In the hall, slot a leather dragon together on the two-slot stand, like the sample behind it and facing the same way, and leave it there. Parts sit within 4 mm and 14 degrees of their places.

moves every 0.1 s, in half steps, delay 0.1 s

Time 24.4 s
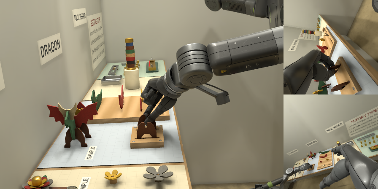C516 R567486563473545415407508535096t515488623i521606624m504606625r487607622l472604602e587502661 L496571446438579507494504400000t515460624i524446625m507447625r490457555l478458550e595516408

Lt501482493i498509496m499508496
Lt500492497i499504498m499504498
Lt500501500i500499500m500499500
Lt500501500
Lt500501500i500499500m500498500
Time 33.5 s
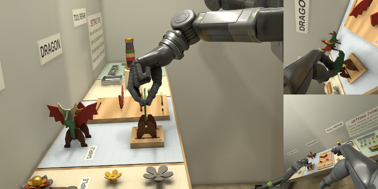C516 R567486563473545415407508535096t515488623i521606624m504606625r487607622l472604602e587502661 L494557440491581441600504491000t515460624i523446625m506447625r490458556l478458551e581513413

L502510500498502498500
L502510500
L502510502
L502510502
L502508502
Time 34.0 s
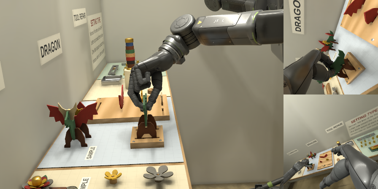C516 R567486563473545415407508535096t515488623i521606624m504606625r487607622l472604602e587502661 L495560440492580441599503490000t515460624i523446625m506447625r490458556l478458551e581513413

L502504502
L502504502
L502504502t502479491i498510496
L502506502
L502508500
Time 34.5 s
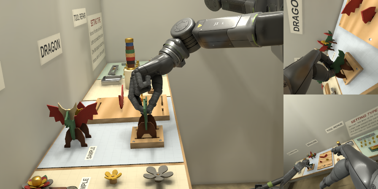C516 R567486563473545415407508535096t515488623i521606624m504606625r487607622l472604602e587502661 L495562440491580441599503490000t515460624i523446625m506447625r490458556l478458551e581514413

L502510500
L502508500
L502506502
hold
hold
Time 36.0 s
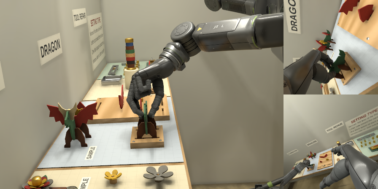C516 R567486563473545415407508535096t515488623i521606624m504606625r487607622l472604602e587502661 L495564440492580441599503490012t515467624i523440625m506440625r490458558l478460553e580514413

L496460520r500501505l501501504
L490456541500498498500r500500503l500500503
L478454576498498500500r500500502l500500502
L470464606498496500500r500500502
L463478627496496498500l501500501
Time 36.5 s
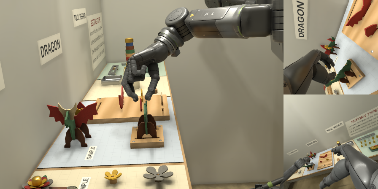C516 R567486563473545415407508535096t515488623i521606624m504606625r487607622l472604602e587502661 L492555451492580440600503491016t515468624i524438625m506438625r490459564l478461558e574511417

L461490635496496498500l501500501e390476596
L460504639496496498500r500501501e397478606
L463512635
L465526627498496500500
L466534619498496500500
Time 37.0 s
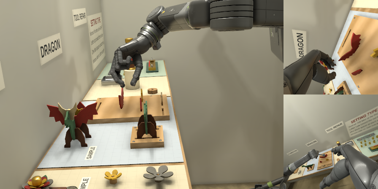C516 R566486563473545415407509535096t515488623i521606624m504606625r487607622l472604602e587502661 L481555485496578438600501495016t515469624i524438625m506438625r490460566l479461559e547506441

L472542600
L480548576498498500500e466522583
L490554543e481522552
L496552520
L500538504
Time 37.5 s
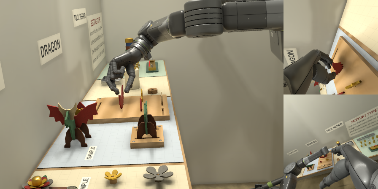C516 R566486564473545415407509535096t515488623i521606624m504606625r487607622l472604602e587502661 L475567504499577436600500498016t515469624i524438625m506438625r490460566l479461559e536511464

L502524498
L500510498
hold
hold
hold
hold
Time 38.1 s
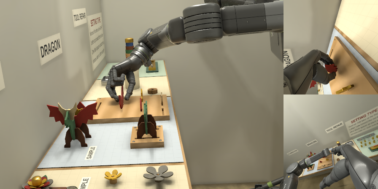C516 R566486563473545415407509535096t515488623i521606624m504606625r487607622l472604602e587502661 L475572505498577437600500497016t515469624i524438625m506438625r490460566l479461559e535515466

L502498498
L502498496
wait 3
L502498500t500496500i500505500m500505500
hold
Li500505500m500505500
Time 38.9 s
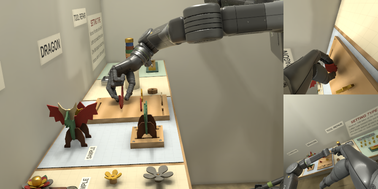C516 R566486563473545415407509535096t515488623i521606624m504606625r487607622l472604602e587502661 L475572504498577437600500497012t515467624i524440625m506440626r490460566l479461559e535515465

Lt500497500i500505500m500505500
Lt500497500i500505500m500505500
Lt500497501i500506500m500505500
Lm500504500
L502496500t501493497i499503498m500503498r500500499
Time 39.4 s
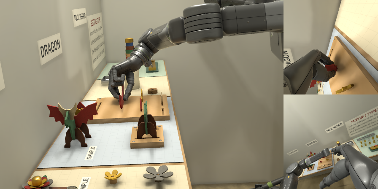C516 R566486563473545415407509535096t515488623i521606624m504606625r487607622l472604602e587502661 L475572504498577437600500497002t515464625i524447626m506447626r490460566l479461559e535515465

L502486500t502484493i498506496m499506495r500500497l500500497
L502474498t502478490i497509495m499508494
L507470491500506500500t502481492r500500497l501500497
L510470479500512500500i498510496m500509496r500500497l501499498
L518470462500526502500l501499498
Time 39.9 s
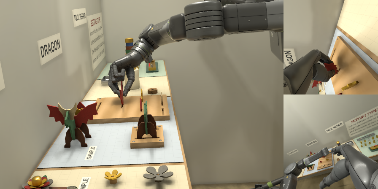C516 R566486564473545415407509535096t515488623i521606624m504606625r487607622l472604602e587502661 L476567503496577437600500493000t515461623i523447625m506447625r490460562l479460556e536512461

L524468444498540502500r500500497l500500498
L534468423498554502500l500500498e571478370
L539464411498562502500m498510495r500499497l500500498e599480355
L544464404498566504500
L544466404498566504500r500499498l500499498
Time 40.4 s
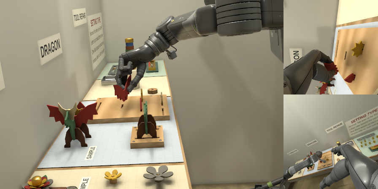C516 R567486563473545415407508535096t515488623i521606624m504606625r487607622l472604602e587502661 L483559484465576444586501449000t515461623i524447625m506447625r490459558l479460553e557508430

L541472406498564502500
L537474409498562502500
L532478419498556502500i497510496r500499499l500499499
L527478428498548504500
L524482436498544502500
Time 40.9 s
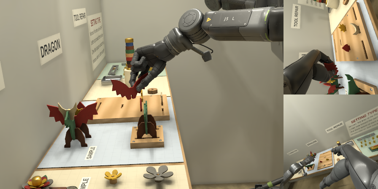C516 R567486563473545415407508535096t515488623i521606624m504606625r487607622l472604602e587502661 L491553463441574468549502413000t515461623i523447625m505448625r490458556l478458551e591514409

L522484436498542502500
L522486436498542502500
L522486436498544502500
L525488434498546502500e528516499
L525492432498548502500e516514500
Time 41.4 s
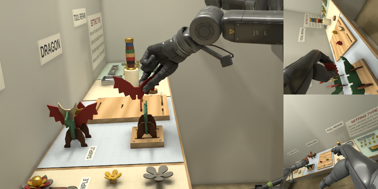C516 R567486563473545415407508535096t515488623i521606624m504606625r487607622l472604602e587502661 L497550447432572491514501401000t515461623i523447625m505448625r490458556l478458551e604518407

L524498440498544502500e504514502
L519504452498536502500e496504500
L513512467498524502500
L506518482
L502512496500504500500
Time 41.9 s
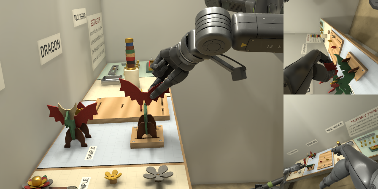C516 R567486563473545415407508535096t515488623i521606624m504606625r487607622l472604602e587502661 L501552436430571509488500401000t515461623i523447625m505448625r490458556l478458551e605520407

hold
hold
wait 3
L500498504
hold
L500498504t501482493r499499500
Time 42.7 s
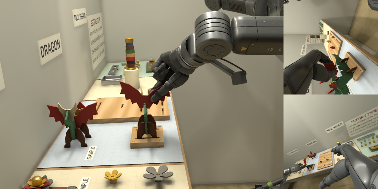C516 R567486563473545415407508535096t515488623i521606624m504606625r487607622l472604602e587502661 L501553436430571509487500401000t515461623i523447625m505448625r490458556l478458551e605520407

hold
hold
hold
L500500502500500496500
L500504502503498488500
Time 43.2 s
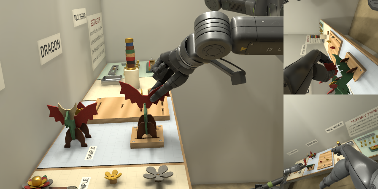C516 R567486563473545415407508535096t515488623i521606624m504606625r487607622l472604602e587502661 L501553436430571509487500401000t515461623i523447625m505448625r490457556l478458551e604520407

L498508502504498482500
L498510502503498486500
L500510502
L502510502
L502508502500500500500
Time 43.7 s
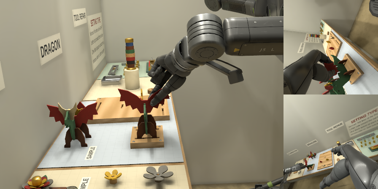C516 R567486563473545415407508535096t515488623i521606624m504606625r487607622l472604602e587502661 L501556436437577510488504401000t515461623i523447625m505448625r490457556l478458551e601518407

L500510502
L500508502
L500506502
L502504502
L502506502
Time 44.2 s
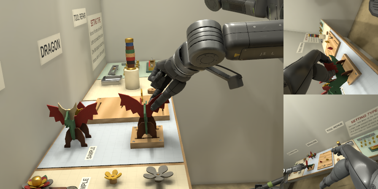C516 R567486563473545415407508535096t515488623i521606624m504606625r487607622l472604602e587502661 L501559436437577510488504401000t515461623i523447625m505448625r490457556l478458551e601518407

L502506502
L500508500
L500508500
L500508502
L502506502
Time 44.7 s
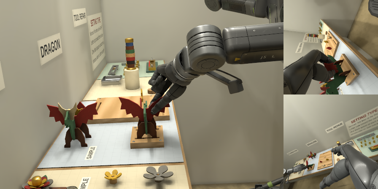C516 R567486563473545415407508535096t515488623i521606624m504606625r487607622l472604602e587502661 L501561436437577510488504401000t515461623i523447625m505448625r490457556l478458551e601518407

L502502502
hold
hold
hold
Lt500491497i499505498m500504498
Lt501500500i500501500m500501500
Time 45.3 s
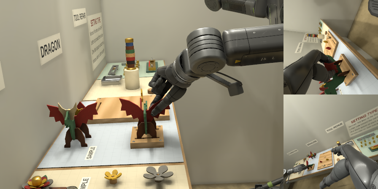C516 R567486563473545415407508535096t515488623i521606624m504606625r487607622l472604602e587502661 L501562436437577510488504401000t515461624i523447625m505448625r490457556l478458551e601518407

Lt500501500i500499500m500499500
Lt500501500i500498500m500498500
Lt500501500i500498500m500498500
Lt500502500i500497500m500497500
L500492502t500506500i500494500m500493500r500502503l500501503
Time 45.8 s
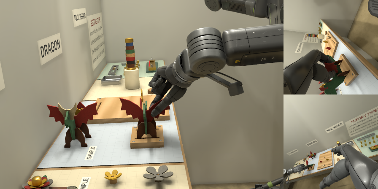C516 R567486563473545415407508535096t515488623i521606624m504606625r487607622l472604602e587502661 L501562436437577510488504401004t515464624i523444625m505445625r490457556l478458551e601518407

L500486502t500505500i500494500r501503504
L500474502t500503500m501495500r500502506l501502506
L502464504500496500500l501501503
L498454516500482500500
L497448532498466498500r500500502l500500502
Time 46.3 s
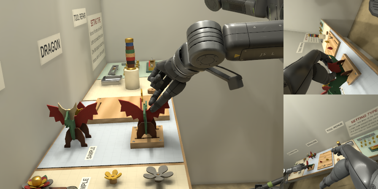C516 R567486563473545415407508535096t515488623i521606624m504606625r487607622l472604602e587502661 L501557437437577509491504401016t515469624i523438625m506438625r490460562l478460556e602518407

L493454552498454498500
L489464567498446498500r500500502
L487476575500446500500r500500502l501500502
L487484575500448500500
L487494573500450498500
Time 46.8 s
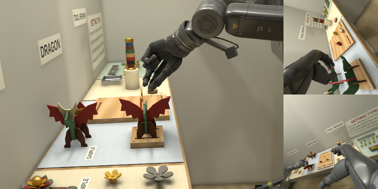C516 R567486563473545415407508535096t515488623i521606624m504606625r487607622l472604602e587502661 L498548450440578482532502405016t515469624i523438625m506438625r490460565l479460559e602517407

L485500573500448498500
L483504573500446500500
L483510575500444500500e398474532
L482518583500438500500e372464552
L480526584500434500500
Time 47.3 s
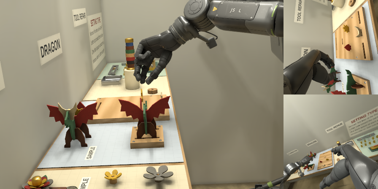C516 R567486563473545415407508535096t515488623i521606624m504606625r487607622l472604602e587502661 L495550468457579457571501430016t515469624i523438625m506438625r490460566l479460559e579511414

L480536582500432500500
L481546574500432500500
L484552559498438500500
L490554543498446500500
L495552526498456500500e442516575
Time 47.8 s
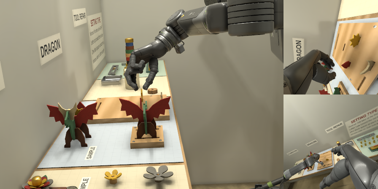C516 R566486563473545415407509535096t515488623i521606624m504606625r487607622l472604602e587502661 L491561485487579440598500479016t515469624i523438625m506438625r490460566l479460559e549510439

L499546512500470500500e465514551
L500536504500486500500
L502524500
L502512500
hold
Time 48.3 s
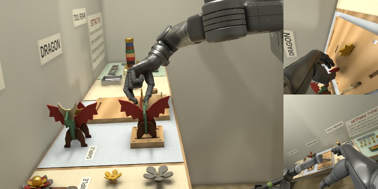C516 R566486563473545415407509535096t515488623i521606624m504606625r487607622l472604602e587502661 L491571488498578438600500497016t515469624i523438625m506438625r490460566l479460559e544512445

hold
hold
hold
hold
L502496496
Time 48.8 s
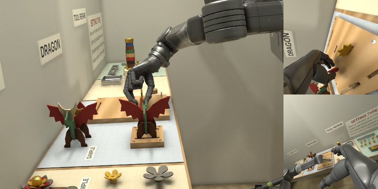C516 R566486563473545415407509535096t515488623i521606624m504606625r487607622l472604602e587502661 L490571488498579438600500497016t515469624i523438625m506438625r490460566l479460559e544513445

hold
hold
hold
hold
L502498500t500496500i500505500m500505500
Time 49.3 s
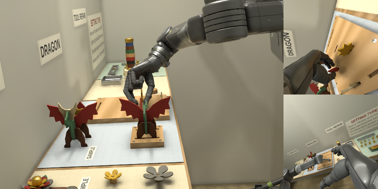C516 R566486563473545415407509535096t515488623i521606624m504606625r487607622l472604602e587502661 L491571487498579438600500497016t515469624i523438625m506438625r490460566l479460559e544513445

hold
Li500506500m500505500
Lt500497501i500506500m500505500
Lt500497501i500506500m500505500
Lt500496500i500505500m500505500
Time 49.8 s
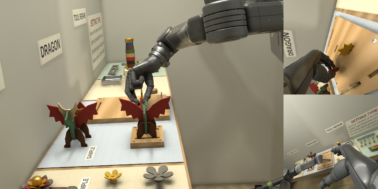C516 R566486563473545415407509535096t515488623i521606624m504606625r487607622l472604602e587502661 L491571487498579438600500497006t515465624i523445626m506444625r490460566l479460559e544513445

Lt500495500i500502500m500504500
L502496500t501491497i499505498m500503498
L502486500t502483493i498509496m499506496r500500497l500500497
L504474498t503476490i497511495m499509494
L506464497502514500500t503477490i497510495m499508495r500500497
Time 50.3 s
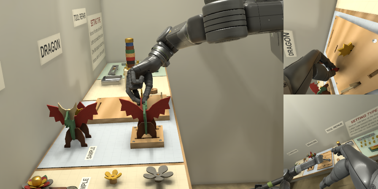C516 R566486563473545415407509535096t515488623i521606624m504606625r487607622l472604602e587502661 L490570487498579438600500497000t515463625i524449626m506448625r490460564l479460558e545512444

L509460491502532500500i498508496r500500497l501499498
L510458477502548502500i499507496l501499498
L513458467502558502500t504478491i498507496r500500497l501499498
L514460457502564502500i498507496r500499497l500500498
L515462453502566502500
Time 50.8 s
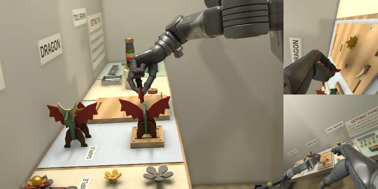C516 R567486563473545415407508535096t515488623i521606624m504606625r487607622l472604602e587502661 L492560483476579444592501462000t514463624i523451625m506447625r490460560l479459554e561509426

L515468451504568502500t505478491i498507496r500499497l500500498
L515472449504568500500
L515476451502562502500
L513478453502556502500i498507496r500499499l500499499
L510482455502554502500
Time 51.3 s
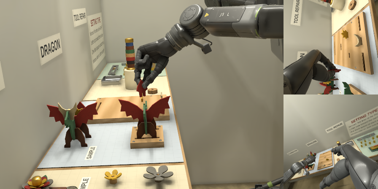C516 R567486563473545415407508535096t515488623i521606624m504606625r487607622l472604602e587502661 L495553471449579468557503418000t514463624i523451625m506448625r490459557l479459552e588514410

L508484455502552502500
L508488455502552502500
L508492457502552500500
L508498459502552500500
L507506471502544502500
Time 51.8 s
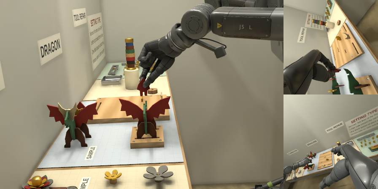C516 R567486563473545415407508535096t515488623i521606624m504606625r487607622l472604602e587502661 L496550460439579495515506401000t514463624i522451625m506448625r490458556l478458551e597516408

L506514478502536502500
L503516490500524502500
L500516496500512500500
L502512502
L502504502
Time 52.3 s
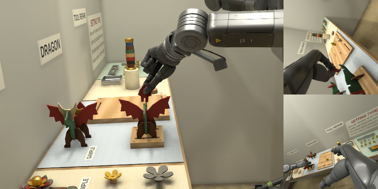C516 R567486563473545415407508535096t515488623i521606624m504606625r487607622l472604602e587502661 L497554456439578510493507400000t514463624i522451625m506448625r490458556l478458551e596515408

L502498502
hold
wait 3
L502498504
hold
hold
